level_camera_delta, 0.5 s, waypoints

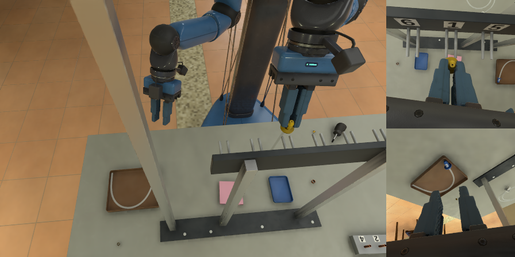R -95 583 413, -10 89 -45, 91 -10 -41, 26. L 177 358 254, -2 91 -42, -100 0 5, 10. Camera 794, 0 84 54, 100 0 0

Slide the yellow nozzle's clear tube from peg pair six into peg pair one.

R500500500500500500500 L502509472500500500490
